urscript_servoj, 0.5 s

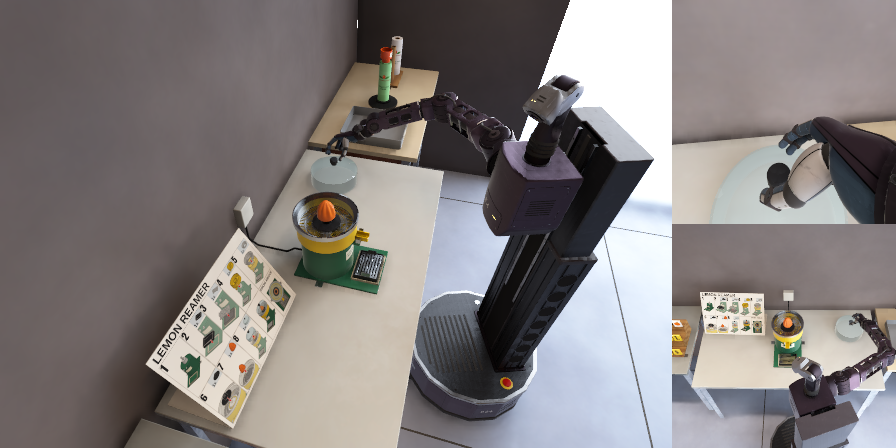R joints 59 79 -78 72 96 -19 48, 542 -510 866, 46 44 -77, 69 -72 0, 52, tips 13 7 104, 20 72 106, 5 71 105, -8 34 56, -18 33 51. Torso joints 611. Base. Camera 600 804 1823, -3 -70 -72, -100 6 -2
servoj([1.0257, 1.3815, -1.3585, 1.2541, 1.6711, -0.3236, 0.8302])
rq_move(91)
set_thumb([0.013, 0.007, 0.104])
set_index([0.020, 0.072, 0.106])
set_middle([0.005, 0.071, 0.105])
set_ring([-0.008, 0.034, 0.056])
set_little([-0.018, 0.033, 0.051])
set_torso([0.611])
set_base([0.000, 0.000, 0.0000])

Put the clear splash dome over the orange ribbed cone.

servoj([0.9768, 1.3495, -1.3591, 1.2118, 1.7188, -0.2743, 0.7855])
